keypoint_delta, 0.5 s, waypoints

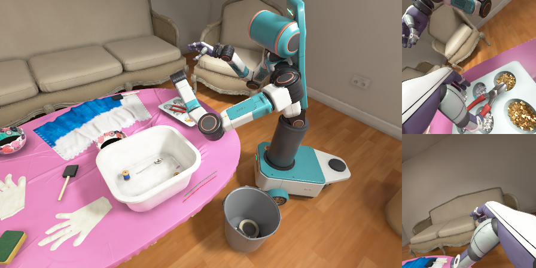R -38 496 1338, -91 37 -18, -32 -36 87, 93, tips 15 -10 122, 21 103 119, 4 105 123, -13 105 119, -28 102 98. L -68 685 1077, -15 99 7, -36 1 -93, 69, tips 15 -5 122, 21 -89 123, 4 -89 123, -13 -90 119, -28 -90 104. Camera 1237, 2 65 76, 100 -3 0

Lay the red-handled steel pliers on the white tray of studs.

R501500500499500501500500501 L552459463440483539446469546t500500500i500500500m500500500r500500500l500500500
